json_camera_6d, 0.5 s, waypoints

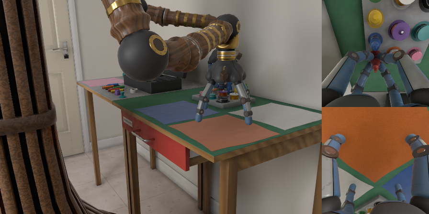R 220 17 973, 3 97 26, -48 -21 85, 195, tips 0 -110 179, 109 0 179, 0 109 179, -109 0 179. L 295 -107 1361, 3 96 26, -27 26 -93, 20, tips 0 20 178, 20 0 178, 0 -20 178, -20 0 178. Base. Camera 1134, -3 -97 -26
{"right": {"position": [0.220, 0.017, 0.973], "rotation": [-0.874, 0.153, -0.461, -0.485, -0.212, 0.848], "gripper": 0.195, "thumb": [0.000, -0.110, 0.179], "index": [0.109, 0.000, 0.179], "middle": [0.000, 0.109, 0.179], "ring": [-0.109, 0.000, 0.179]}, "left": {"position": [0.295, -0.107, 1.361], "rotation": [0.961, 0.040, -0.272, -0.273, 0.260, -0.926], "gripper": 0.020, "thumb": [0.000, 0.020, 0.178], "index": [0.020, 0.000, 0.178], "middle": [0.000, -0.020, 0.178], "ring": [-0.020, 0.000, 0.178]}, "base": [0.000, 0.000, 0.000]}

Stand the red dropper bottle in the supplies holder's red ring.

{"right": {"position": [0.220, 0.016, 0.973], "rotation": [-0.874, 0.153, -0.462, -0.485, -0.211, 0.849], "gripper": 0.195, "thumb": [0.000, -0.110, 0.179], "index": [0.109, 0.000, 0.179], "middle": [0.000, 0.109, 0.179], "ring": [-0.109, 0.000, 0.179]}, "left": {"position": [0.295, -0.103, 1.362], "rotation": [0.960, 0.038, -0.278, -0.279, 0.250, -0.927], "gripper": 0.006, "thumb": [0.000, 0.011, 0.174], "index": [0.007, 0.001, 0.172], "middle": [0.000, -0.007, 0.171], "ring": [-0.008, 0.000, 0.172]}, "base": [0.000, 0.000, 0.000]}
